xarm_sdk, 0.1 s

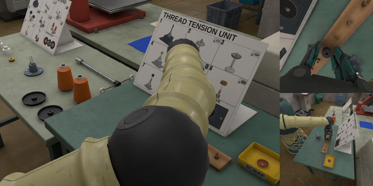R 813 -216 41, 0 1 -100, -94 -35 -1, 42. Camera 250 -683 620, 56 63 -54, 75 -67 0
arm.set_servo_cartesian([812.6, -216.5, 40.9, -179.6, 0.5, -69.4])
arm.set_gripper_position(318)

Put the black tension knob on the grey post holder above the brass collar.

arm.set_servo_cartesian([812.0, -216.2, 41.5, -179.6, 0.5, -69.4])
arm.set_gripper_position(140)
